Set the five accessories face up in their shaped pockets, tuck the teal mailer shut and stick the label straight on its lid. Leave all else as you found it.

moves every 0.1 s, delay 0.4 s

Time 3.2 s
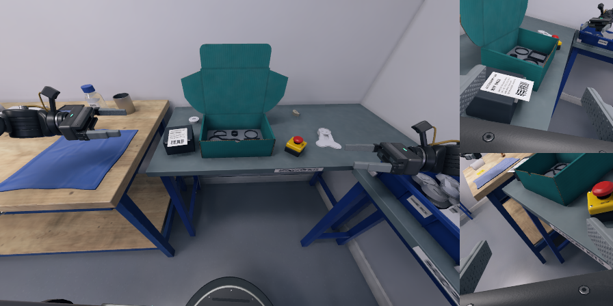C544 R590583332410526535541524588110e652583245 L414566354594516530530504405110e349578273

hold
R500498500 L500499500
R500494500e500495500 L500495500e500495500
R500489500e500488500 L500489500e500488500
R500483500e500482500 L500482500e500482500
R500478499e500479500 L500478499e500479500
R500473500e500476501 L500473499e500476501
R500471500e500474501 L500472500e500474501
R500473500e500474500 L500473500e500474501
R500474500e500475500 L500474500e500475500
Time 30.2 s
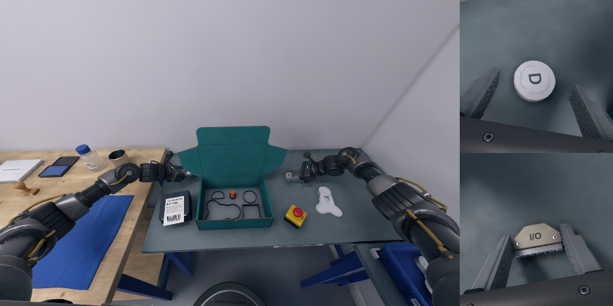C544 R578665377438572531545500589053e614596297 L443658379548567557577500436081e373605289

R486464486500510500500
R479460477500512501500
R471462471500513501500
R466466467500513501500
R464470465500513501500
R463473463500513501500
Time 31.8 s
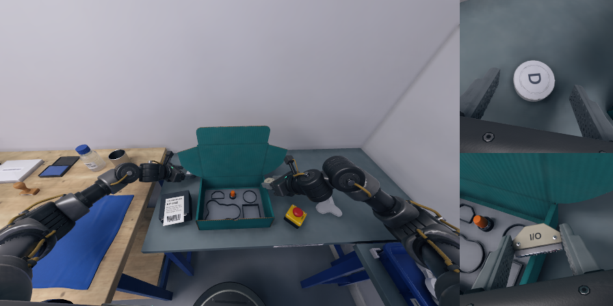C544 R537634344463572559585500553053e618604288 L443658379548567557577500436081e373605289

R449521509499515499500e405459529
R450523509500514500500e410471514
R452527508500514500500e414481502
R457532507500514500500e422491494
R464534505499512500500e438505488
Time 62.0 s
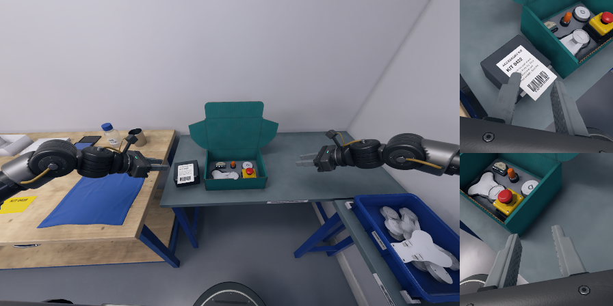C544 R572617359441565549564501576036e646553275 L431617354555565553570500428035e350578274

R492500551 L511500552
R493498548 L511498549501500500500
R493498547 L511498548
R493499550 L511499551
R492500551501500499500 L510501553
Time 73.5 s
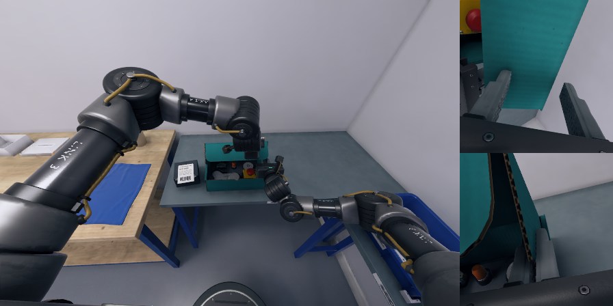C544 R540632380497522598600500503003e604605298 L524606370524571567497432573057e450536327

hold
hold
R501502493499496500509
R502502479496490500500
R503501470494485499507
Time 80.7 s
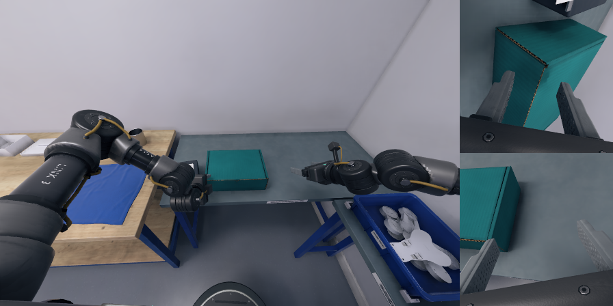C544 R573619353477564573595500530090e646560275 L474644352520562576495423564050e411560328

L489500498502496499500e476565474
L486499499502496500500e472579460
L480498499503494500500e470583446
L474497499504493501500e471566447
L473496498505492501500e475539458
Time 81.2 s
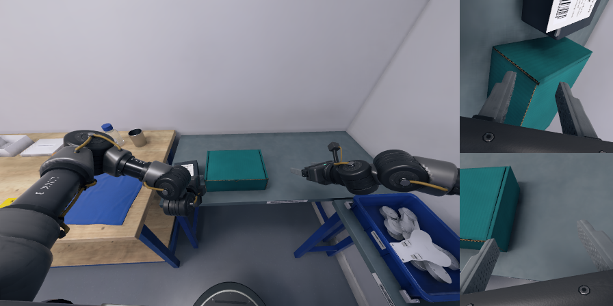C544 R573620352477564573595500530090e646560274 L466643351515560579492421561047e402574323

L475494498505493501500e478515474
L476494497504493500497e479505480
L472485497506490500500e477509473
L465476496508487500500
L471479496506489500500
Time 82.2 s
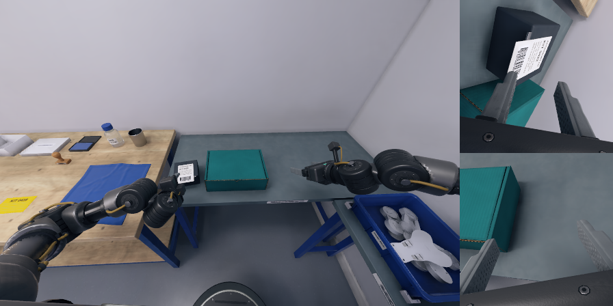C544 R573619352477564573595500530090e646560274 L443635349492548587478414546044e378610289

hold
hold
hold
hold
hold
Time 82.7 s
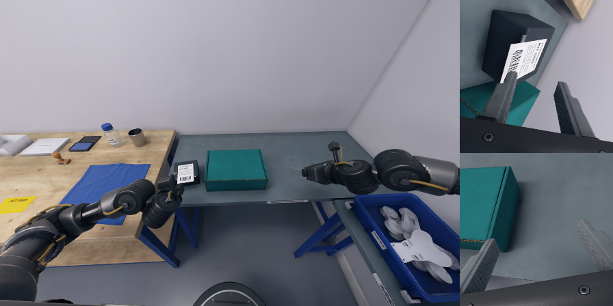C544 R573620352477564573595500530090e646560274 L442634349491548587478413545044e377610289

hold
hold
hold
R500500501
hold
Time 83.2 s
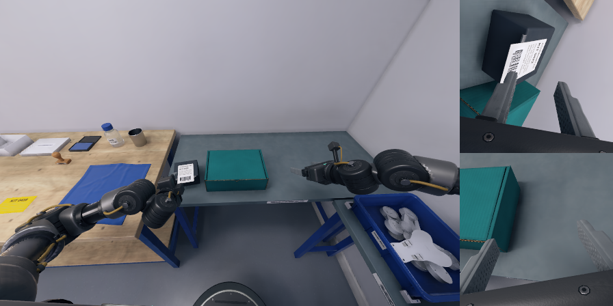C544 R573619352477564573595500530090e646560274 L442634349491548587478413545044e377610289

hold
hold
L503511503498501503500
L507521506496502507500
L509526510494502509500
L508525512494502508500
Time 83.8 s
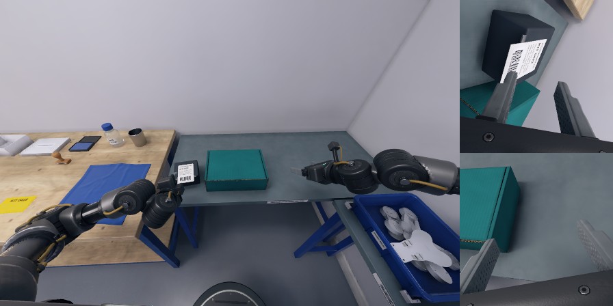C544 R573619353477564573595500530090e646560274 L442634349491548587478413545044e377610289

L506522516496501505500
L504517518e514473534
L501510519e511466535
L499505516e507468528
L498502510499500501500e503481516
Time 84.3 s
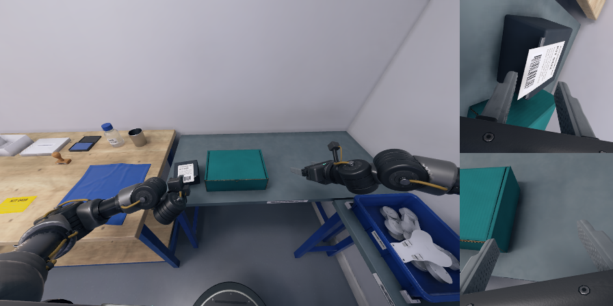C544 R573619353477564573595500530090e646560274 L445644353488553584489415552044e383611293

R500499499 Le500493506
hold
hold
hold
L500500500500500500460
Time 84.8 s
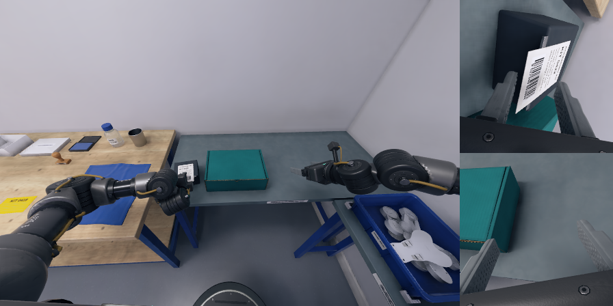C544 R573620353477564573595500530090e646560274 L446648360488553584490415552044e388598307

L500500500500500500460
L500500500500500500460
L500500500500500500462
hold
hold
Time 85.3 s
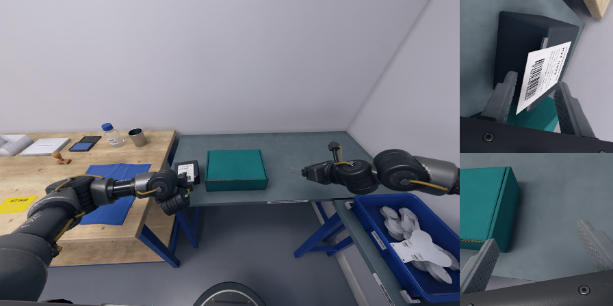C544 R573620353477564573595500530090e646560274 L446648360488553584490415552044e388598307

hold
hold
L503496498498501500500
L506480499498502499500e489531471
L513462502500503499500e493547459
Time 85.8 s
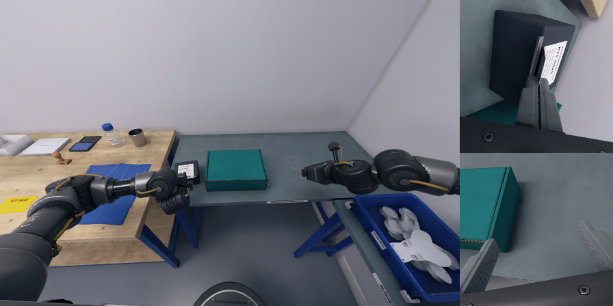C544 R573620353477564573595500530090e646560275 L445647361487552584490415551000e388597307

L522452505501504500500e513555461
L533456508501504501500
L544466511501504500500
L553477514502504500500
L558486516502504500500
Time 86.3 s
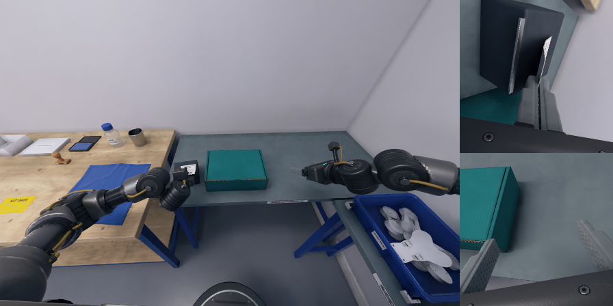C544 R573619353477564573595500530090e646559274 L449638361490553584491415552000e386607298

L559494515502504500500
L558498514501504500500
L557500514501504500500
L559501515501504500500
L554501514501504500500
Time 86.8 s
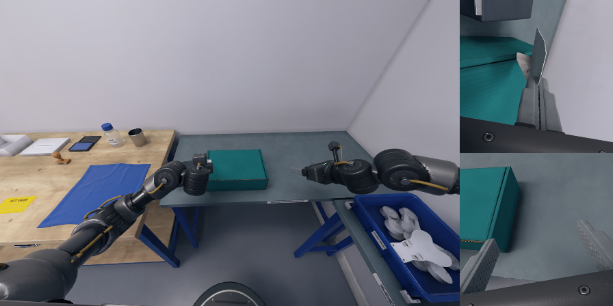C544 R573619353477564573595500530090e646559274 L472625367495552585495415552000e407620298

L548502512
L532502507500503499500
L515501503
L503500500
hold
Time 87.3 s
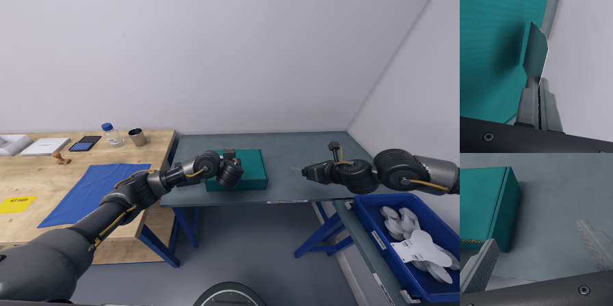C544 R573619353477564573595500530090e646559274 L500626374500550587498413550000e427605315

hold
L501508499
L502516498500500501500
L501520496
L500519492502500500500
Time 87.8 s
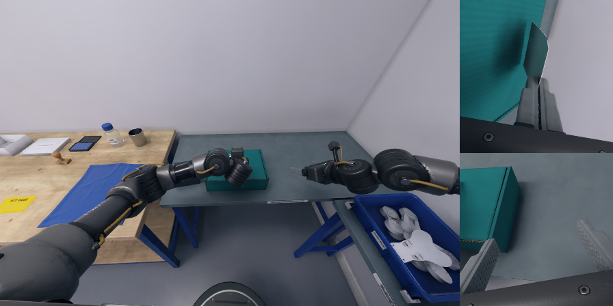C544 R573619353477564573595500530090e646560274 L507626376502550587499413550000e433600318

L500518491503500500500
L500518491503500500500
L501518493503500500500
L500518494503500500500
L500512497
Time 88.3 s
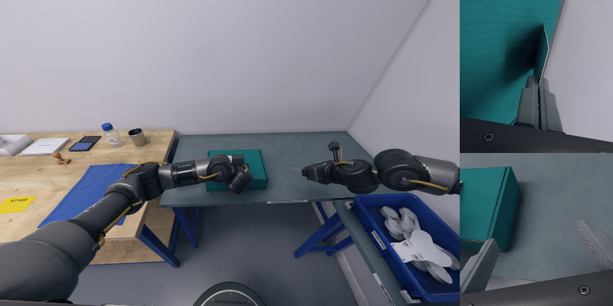C544 R573619353477564573595500530090e646560274 L507634374502548588499412548000e433598320

hold
hold
hold
L499500499500502500500
L498500499500504500500
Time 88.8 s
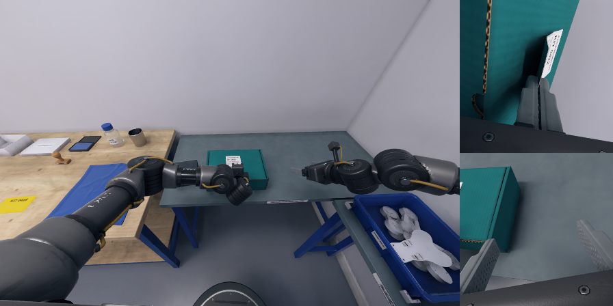C544 R573619353477564573595500530090e646560274 L507641371501544590499410544000e435593322

hold
L498499500500502500514
hold
L500498501
L501498500
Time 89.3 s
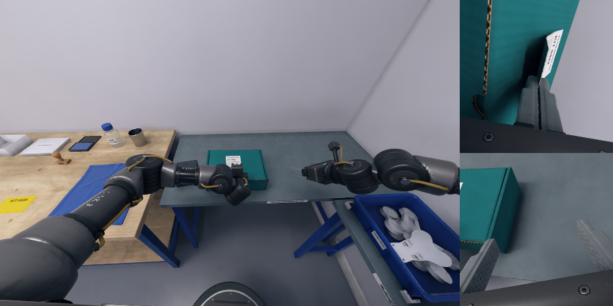C544 R573619353477564573595500530090e646560274 L506641371504544590500410544000e434592322

L500497499
L499495494
L499492487
L499490481
L499490480
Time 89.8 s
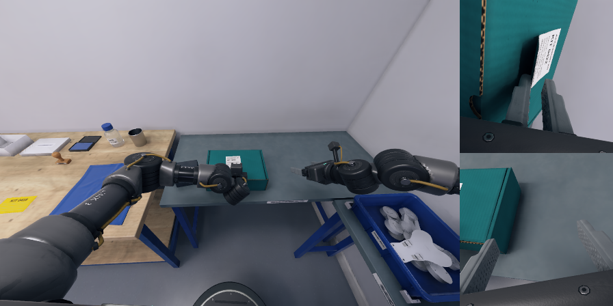C544 R573619353477564573595500530090e646560274 L506641371505544590501410544014e433590323

L499493487
hold
hold
hold
L499498517495500501500
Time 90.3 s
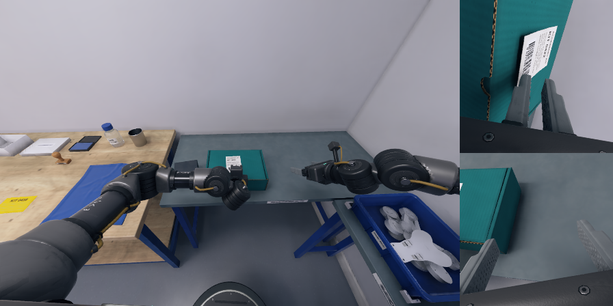C544 R573619353477564573595500530090e646560274 L506636364505544589501410544014e431597320

L497496535490499501500
L495496546488499501500e504503498
L496498545488500501500e510496502
L497501544488500501500e514489506
L498505541488500501500
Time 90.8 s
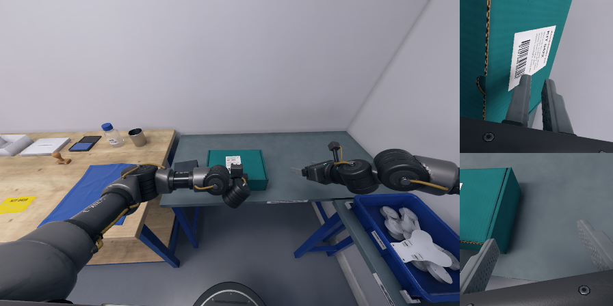C544 R573619353477564573595500530090e646560275 L506636368504548588502412548014e430598319

L499511531492500500500
L500516520
L499517509
L499513503
L499508501
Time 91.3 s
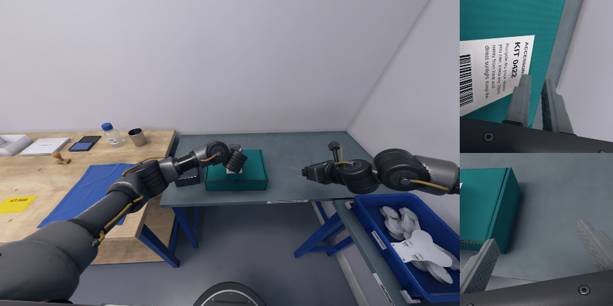C544 R573619353477564573595500530090e646559274 L504636389502565576503424565014e435596320

hold
hold
hold
L500499500
L500494496
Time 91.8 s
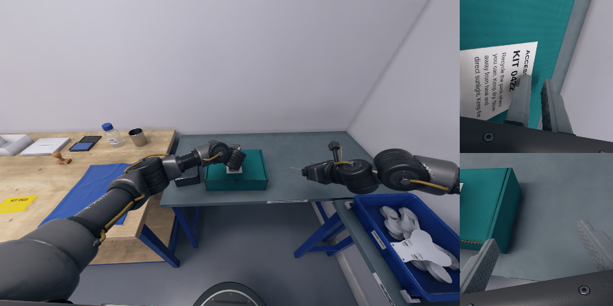C544 R573619353477564573595500530090e646560275 L504641393503565576502424565013e436594322

L500494481
L500497467
L500505472
L500509487
L499509499
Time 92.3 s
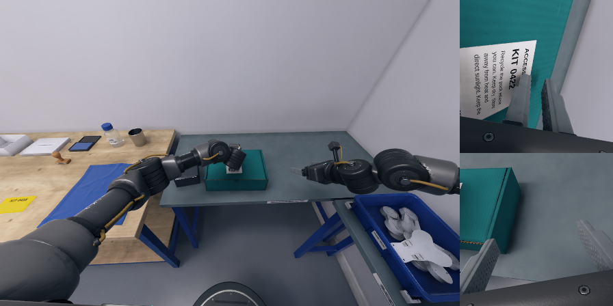C544 R573619352477564573595500530090e646559274 L504640391503566575502425566014e436594321

L500504501
L500498501
L500493497
L500493481
L500497466
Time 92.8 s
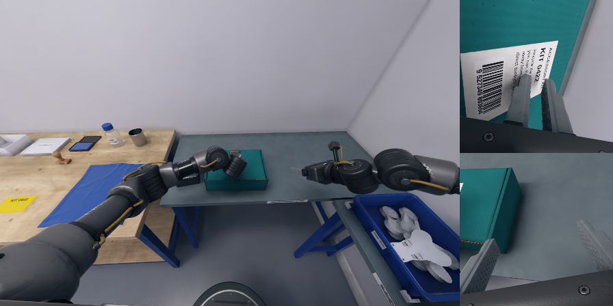C544 R573619353477564573595500530090e646560275 L504642383503565576502424565014e434600319

L500505472
L500510488
L500509500
L500506501
hold
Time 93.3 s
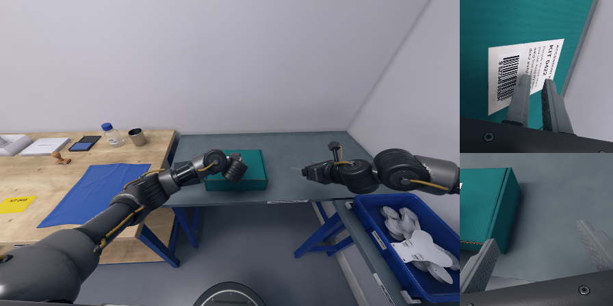C544 R573619353477564573595500530090e646559274 L504640375503566575502425566014e434606315

hold
L493486496
L484469492499500500519
L474462489
L469469487e516542457
L476483490e501525473
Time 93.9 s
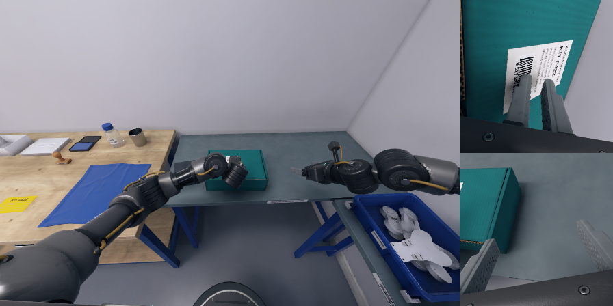C544 R573619353477564573595500530090e646560275 L504642374503565576502424565013e434607314

L488493496e488509490
Le483500502
Le482498504
Le484497503
Le484497503
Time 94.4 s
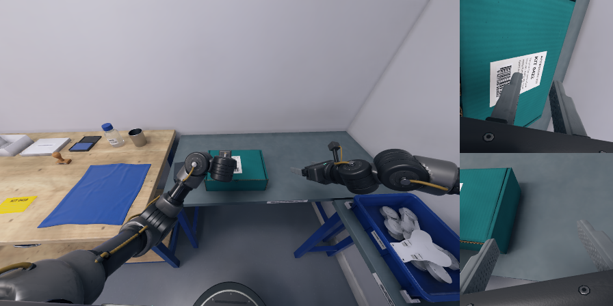C544 R573619353477564573595500530090e646560275 L494629369504566575502425566032e439625298

L497497497501500500519
L485491492e491509490
L473485487500500500538e496518478
L465482484e499523471
L463481482500500500531
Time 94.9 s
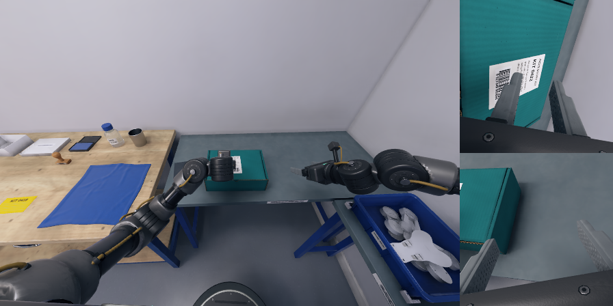C544 R573619353477564573595500530090e646560274 L493629369503566575502425566032e432625299

L462483482
L465485484
L477492491
hold
L498499500
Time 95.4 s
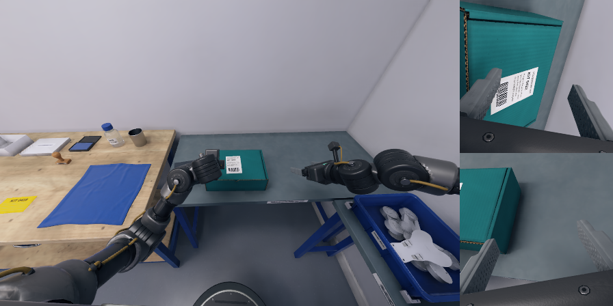C544 R573619353477564573595500530090e646560274 L481622363503566575503425566084e431632289

hold
hold
L500500500
hold
hold
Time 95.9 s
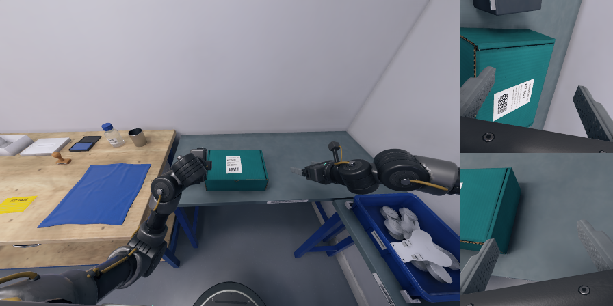C544 R573619353477564573595500530090e646560274 L472618359503566575503425566090e432637281

hold
hold
hold
hold
hold
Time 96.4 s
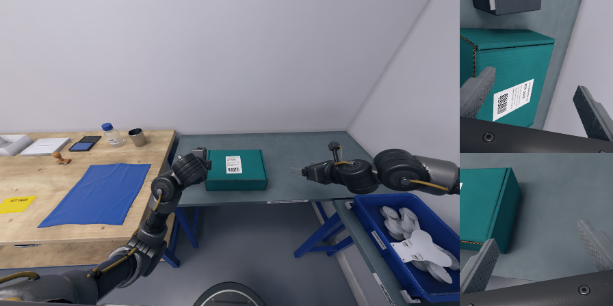C544 R573619353477564573595500530090e646560274 L472618359503566575503425566090e432637282

hold
hold
hold
hold
hold
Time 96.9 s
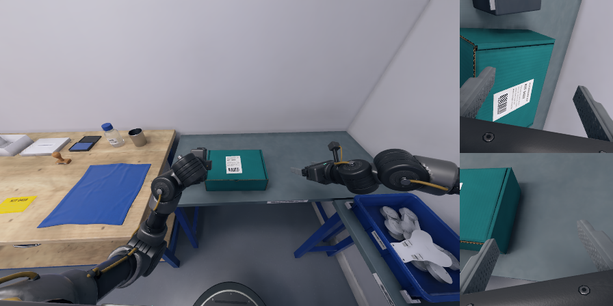C544 R573619353477564573595500530090e646560274 L472618359503566575503425566090e432637282

done
